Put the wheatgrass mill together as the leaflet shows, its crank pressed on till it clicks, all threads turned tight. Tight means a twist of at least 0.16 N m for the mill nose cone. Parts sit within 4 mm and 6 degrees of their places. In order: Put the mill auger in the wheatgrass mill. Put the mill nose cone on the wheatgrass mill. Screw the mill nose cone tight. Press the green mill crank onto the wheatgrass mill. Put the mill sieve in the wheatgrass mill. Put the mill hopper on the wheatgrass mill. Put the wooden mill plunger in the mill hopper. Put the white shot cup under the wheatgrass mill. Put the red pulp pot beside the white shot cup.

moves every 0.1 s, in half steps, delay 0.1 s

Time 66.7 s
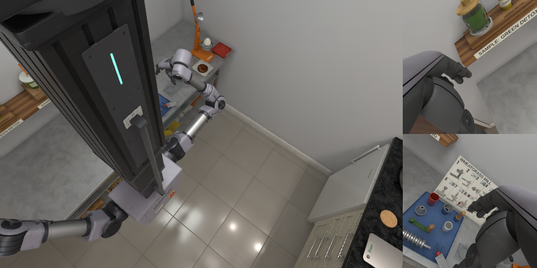C562 R465751465500600500420500560096t515488623i526605624m505606625r484606622l460602603e533768438 L273764325500600500580500440096t515512623i526395624m505394625r484394622l460398603e356716262

hold
R500498500e500498500 L500496500
R500490500e500490500 L500490500e500490500
R500478500e500478500 L500478500e500478500
R500466500e500466500 L500468500e500466500
R500456500e510448490 L500456500e500458500
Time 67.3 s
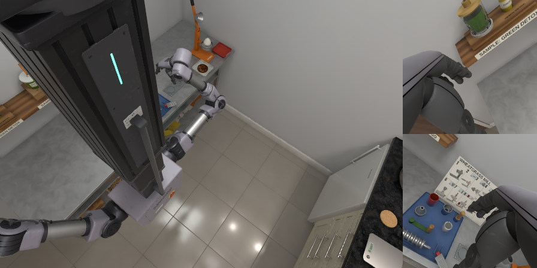C562 R465749465500600500420500560096t515488623i526605624m505606625r484606622l460602603e534766438 L273762325500600500580500440096t515512623i526395624m505394625r484394622l460398603e356714262

R498448500e549388441 L500450500e502454502
R500442502e557366422 L500444500e502452502
R502446500e528404455 L502450500e502456502
R498452500e504446491 L500452500e500456502
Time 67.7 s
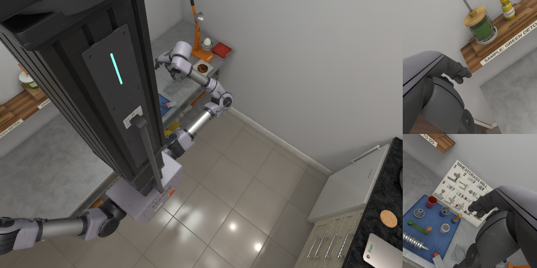C562 R465738465501600500420501560096t515488623i526605624m505606625r484606622l460602603e542742427 L273751324500600500580500440096t515512623i526395624m505394625r484394622l460398603e357703263

R496460499e496470511 L498460500e500458500
R500458500e497462503 L500460500e500458500
R500454500e500454498 L500456500e500456500
R500458500e497462503 L500458500e500456500
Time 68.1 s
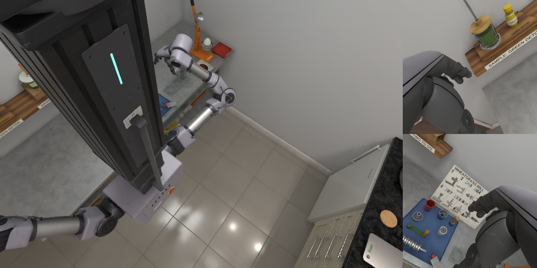C562 R465730465500600500420500560096t515488623i526605624m505606625r484606622l460602603e541736428 L273743324500600500580500440096t515512623i526395624m505394625r484394622l460398603e357696263

R500456500e500456500 L500456500e500456500
R498460500e497464505 L500460500e500458500
R500456500e500456500 L500456500e500456500
R500458500e500458502 L500458500e500456500
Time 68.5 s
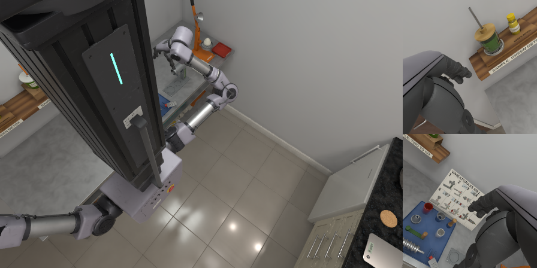C562 R465721465500600500420500560096t515488623i526605624m505606625r484606622l460602603e541727428 L273734325500600500580500440096t515512623i526395624m505394625r484394622l460398603e357687263

R502454500e501452496 L500456500e500456500
R500458500e497462503 L500460500e500458500
R500456500e500456502 L500456500e500456500
R498458500e500458502 L500456500e500456500
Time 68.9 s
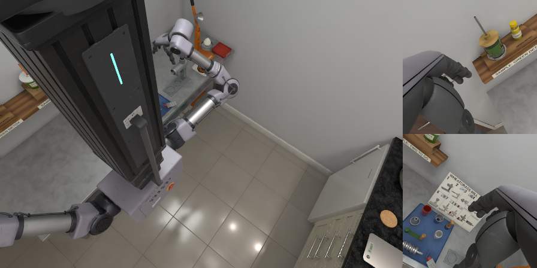C562 R465711465500600500420500560096t515488623i526605624m505606625r484606622l460602603e541717428 L273724325500600500580500440096t515512623i526395624m505394625r484394622l460398603e357676263

R500458500e500458502 L500456500e500456500
R500458500e497460503 L500456500e500456500
R500460502e494470511 L500460500e500458500
R500466500e451534567 L500468500e498460498
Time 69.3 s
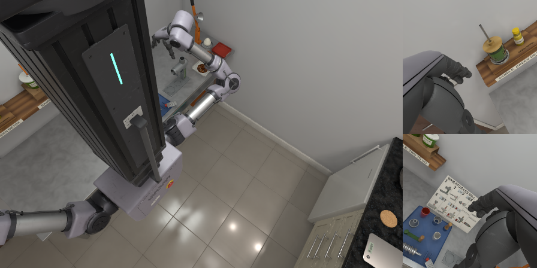C562 R465702465500600500420500560096t515488623i526605624m505606625r484606622l460602603e541709429 L273715325500600500580500440096t515512623i526395624m505394625r484394622l460398603e357667263

R500478500e441548573 L500480500e498470498
R496488499e463526541 L498488500e498484498
hold
hold
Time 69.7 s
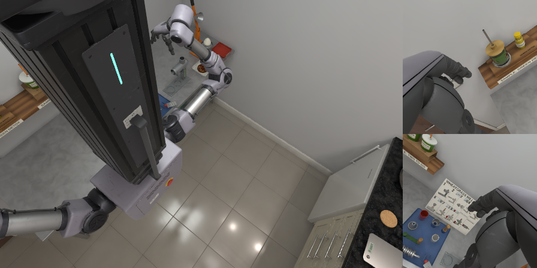C562 R465698465500600500420500560096t515488623i526605624m505606625r484606622l460602603e533715439 L273711324500600500580500440096t515512623i526395624m505394625r484394622l460398603e356663262

hold
hold
hold
L500502500
L498508498500502500500
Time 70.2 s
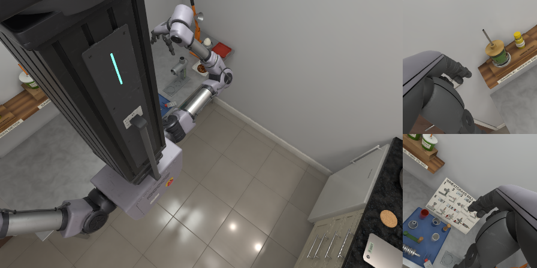C562 R465698465500600500420500560096t515488623i526605624m505606625r484606622l460602603e533715438 L272711324500600500580500440096t515512623i526395624m505394625r484394622l460398603e356663262

L493520492502506500500
L490532488504508501500
L487544483506510501500
L484558478505512503500
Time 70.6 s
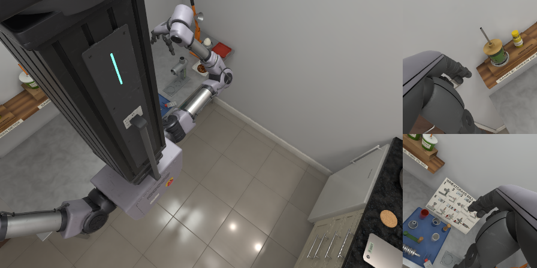C562 R465698465500600500420500560096t515488623i526605624m505606625r484606622l460602603e533715438 L271717322500600503577502436096t515512623i526395624m505394625r484394622l460398603e354667258

L483572474507514504500
L484582470509516506500
L485590466509516508500
L487602465510516510500
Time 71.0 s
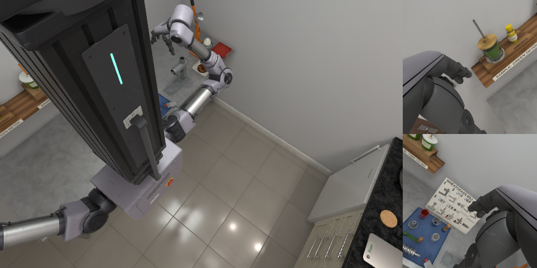C562 R465698465500600500420500560096t515488623i526605624m505606625r484606622l460602603e533715438 L268731318497600508570508429096t515512623i526395624m505394625r484394622l460398603e351674252

L492614461510516510500
L497622458512514513500
L501626457511510517500
L509630457508506518500
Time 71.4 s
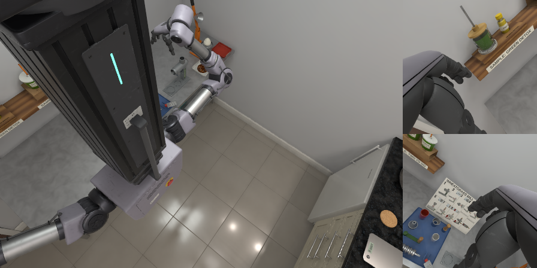C562 R465698465500600500420500560096t515488623i526605624m505606625r484606622l460602603e533715438 L266757309488598517561520423096t515512623i526395624m505394625r484394622l460398603e347695235

L520636455506504518500
L528638455504502519500
L537638453500498518500
L547638453496494518500
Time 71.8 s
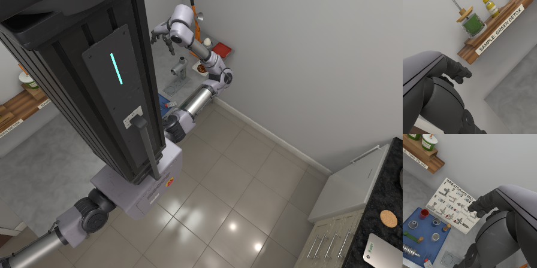C562 R465698465500600500420500560096t515488623i526605624m505606625r484606622l460602603e533715438 L269781301478595520557530423096t515512623i526395624m505394625r484394622l460398603e350712225

L559636451493492515500
L567632453489490514500e569620453
L575624455485488511500e580614462
L585616457482488506500e588608470
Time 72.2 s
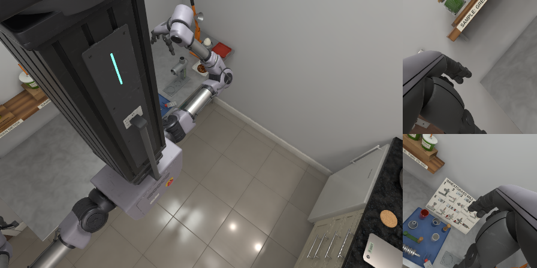C562 R465698465500600500420500560096t515488623i526605624m505606625r484606622l460602603e534715438 L283812290465593512559532426096t515512623i526395624m505394625r484394622l460398603e365742213

L597612457477490501500e597604478
L604604461474490497500
L607592466475492495500
L609582468473494492500
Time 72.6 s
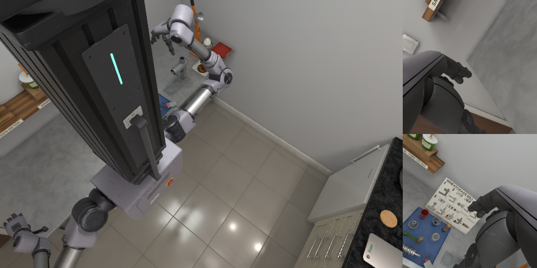C562 R465698465500600500420500560096t515488623i526605624m505606625r484606622l460602603e533715439 L301831282465594496564521426096t515512623i526395624m505394625r484394622l460398603e380758209

L608570472474496488500
L609560478477498485500
L606550484477500485500
L603542487479502483500
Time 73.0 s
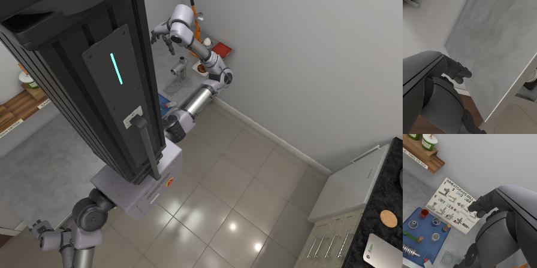C562 R465698465500600500420500560096t515488623i526605624m505606625r484606622l460602603e533715439 L324845276473594479567503426096t515512623i526395624m505394625r484394622l460398603e402772211

L596534492481504482500
L583526493485506483500
L577520496487506485500
L568514498491504486500
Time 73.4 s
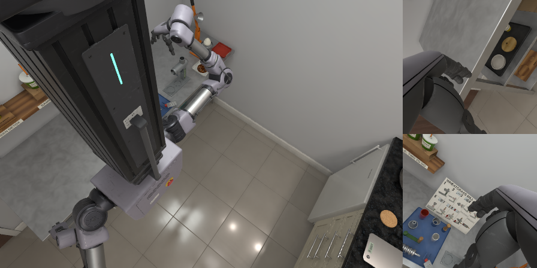C562 R465698465500600500420500560096t515488623i526605624m505606625r484606622l460602603e533715438 L345852274484593467563484424096t515512623i526395624m505394625r484394622l460398603e423780217

L555510499492504488500
L543506501494504491500
L533504501495502493500
L520502500497502493500
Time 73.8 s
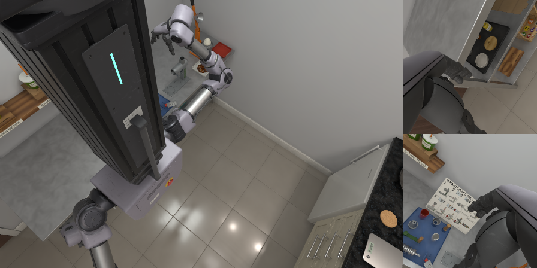C562 R465698465500600500420500560096t515488623i526605624m505606625r484606622l460602603e533715438 L355854274489592464560477423096t515512623i526395624m505394625r484394622l460398603e431782220

hold
hold
L498498502500498500500
L480492508503486503500t500497501i500503501m500504500r500504500l501503501
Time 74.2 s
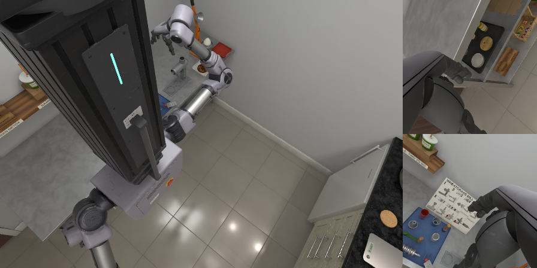C562 R465698465500600500420500560096t515488623i526605624m505606625r484606622l460602603e533715438 L356854274491592463559475423096t515512623i526395624m505394625r484394622l460398603e432782220

L460482516509470504500t500493501i499507501m500507500r501507500l501505503
L435472525515454505500t500490501i499510501m500510500r501510500l501507503
L420464530519442508500t500490500i499510500m500510500r501510500l501505503
L413462533521438508500t500490500i499509500m500510500r501510500l501505502
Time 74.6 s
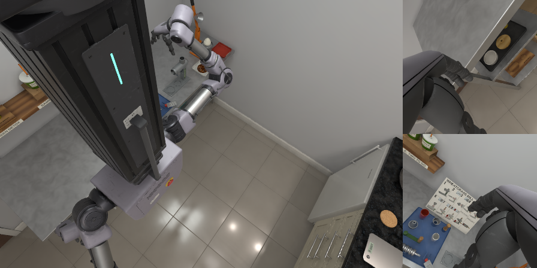C562 R465698465500600500420500560096t515488623i526605624m505606625r484606622l460602603e533715438 L345849278497595470580484442081t515501624i525406626m505405625r485405622l462405607e425788224

L413462533521436508500t500490500i499509500m500511500r501510500l501506502
L413462533521436508500t500494500i500504500m500505500r500505500l502508502
L422464532519440508500t500495500i500503500m500505500r500505500l502508501
L435470525515450507500t500499500i500499500m500501500l501505501
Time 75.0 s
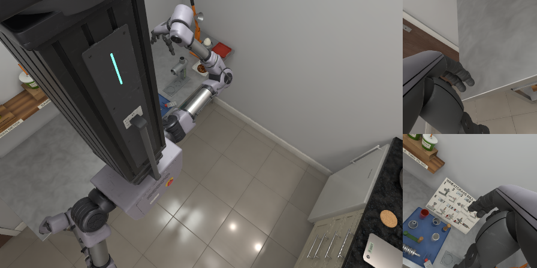C562 R465698465500600500420500560096t515488623i526605624m505606625r484606622l460602603e533715438 L330842285502599483597494476064t515493624i524413626m505414625r486413622l464413609e416795232

L454478517509466506500t500489500i500505500m500503500
L476490509505482503500t500499500i500500499m500501500
Lt499500500i500499500
Lt500503500i500501500m500501500
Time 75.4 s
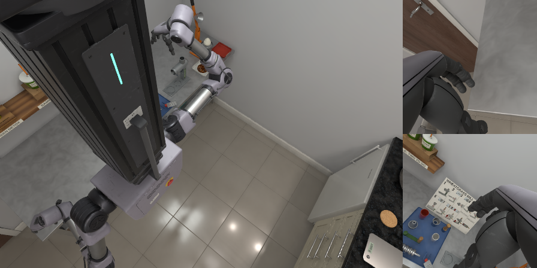C562 R465698465500600500420500560096t515488623i526605624m505606625r484606622l460602603e533715438 L322839288502599490600497497058t515488624i524414625m505416625r486416622l464416610e409801242

hold
Lt500501500
B500496495
B500489486
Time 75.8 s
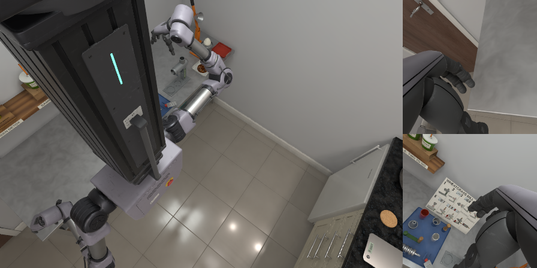C562 R465699465500600500420500560096t515488623i526605624m505606625r484606622l460602603e534715439 L322838289502599490600497497058t515489625i524417625m505417625r486416622l464416610e409801242

B500480474
B499472463
B498465454
B498458445
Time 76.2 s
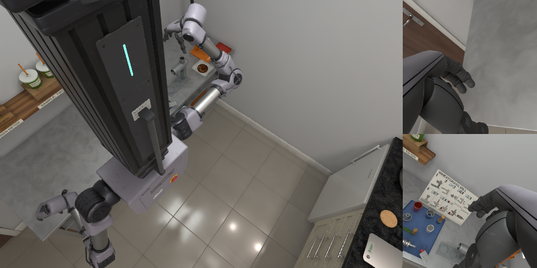C562 R486698472500600500427500568096t515488623i526605624m505606625r484606622l460602603e552715438 L326838310501599490599497487058t515490625i524417625m505417625r486416622l464416610e408801255

B498452438
B497445429
B496442424
B495438418
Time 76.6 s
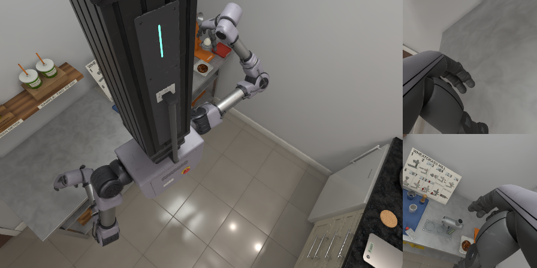C562 R529698479500600500441500581096t515488623i526605624m505606625r484606622l460602603e587715433 L341838351499599489595497468058t515490625i524417625m505417625r486416622l464416610e411801281

B495437418
B495435415
B495435415
B495436416
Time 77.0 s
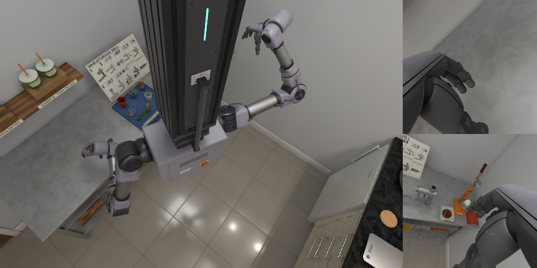C562 R576698477500600500459500591096t515488623i526605624m505606625r484606622l460602603e618715423 L365839391497599490586497449058t515490625i524417625m505417625r486416622l464416610e417801304

B496439419
B496441421
B496445428
B497451436
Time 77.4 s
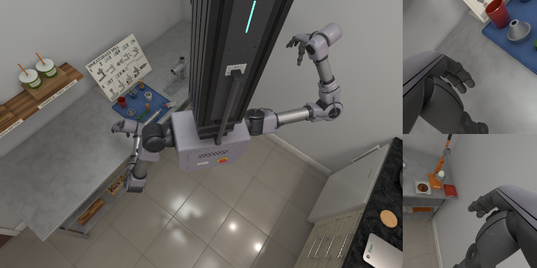C562 R625698463500600500481500598096t515488623i526605624m505606625r484606622l460602603e655715400 L401839428495599491572497431058t515490625i524417625m505417625r486416622l464416610e432801332

B498457443
B499463452
B499470462
B499478471
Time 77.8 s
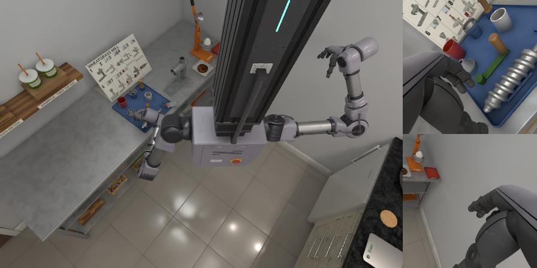C562 R659698447500600500498500600096t515488623i526605624m505606625r484606622l460602603e681715376 L432839449493599492559497420058t515490625i524417625m505417625r486416622l464416610e449801352

B500487483
B500495493
hold
hold
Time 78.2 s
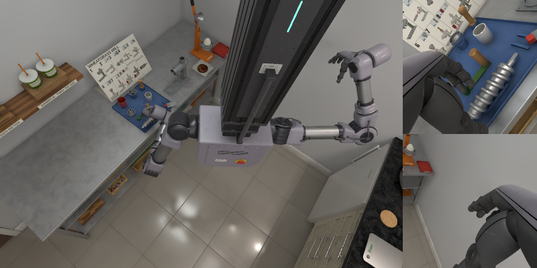C562 R665698443500600500501500600096t515488623i526605624m505606625r484606622l460602603e684715372 L438839452493599492557497418058t515490625i524417626m505417625r486416622l464416610e452801355

hold
hold
hold
L498502502500498500500
L492510510502490498500
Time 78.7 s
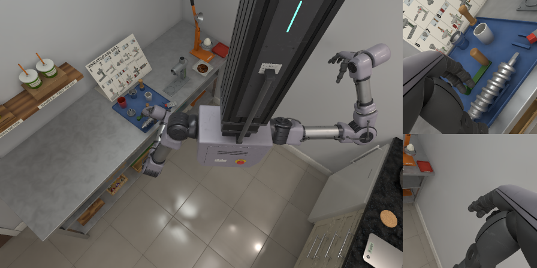C562 R665698443500600500501500600096t515488623i526605624m505606625r484606622l460602603e684715372 L438839452493599492557497418058t515490625i524417626m505417625r486416622l464416610e452801355

L483518523507478495500
L472528535509468494500
L467532540511462494500
L472530535509466496500
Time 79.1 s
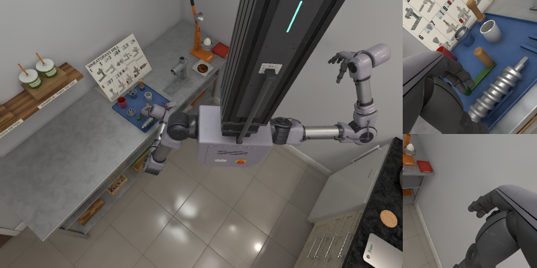C562 R665698443500600500501500600096t515488623i526605624m505606625r484606622l460602603e684715372 L434843458498600496570499428058t515490624i524417625m505417625r486416622l464416610e454803361

L480522524507474497500
L489512514504486499500
L495504505
hold
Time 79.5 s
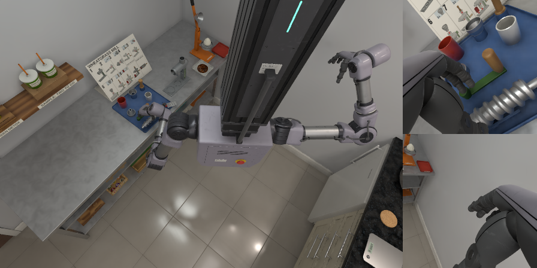C562 R665698443500600500501500600096t515488623i526605624m505606625r484606622l460602603e684715372 L430847462500600500580500440058t515490625i524417625m505417625r486416622l464416610e456805365

hold
hold
L502518500
L502538498
L505550497
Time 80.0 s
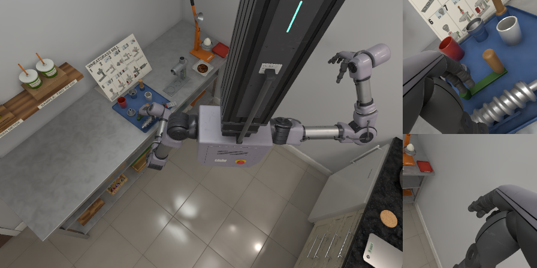C562 R665698443500600500501500600096t515488623i526605624m505606625r484606622l460602603e684715372 L430849462500600500580500440058t515490625i524417625m505417625r486416622l464416610e457805365

L502550498
L502546500
L500536500
L500520498
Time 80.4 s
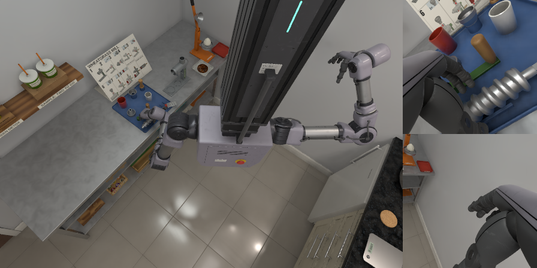C562 R665698443500600500501500600096t515488623i526605624m505606625r484606622l460602603e684715372 L431858462500600500580500440058t515490625i524417625m505417625r486416622l464416610e460806365

hold
hold
hold
Lt500497500i500503500m500504500r500503500l500502500
Lt500495500i500505500m500505500r500505500l501504500
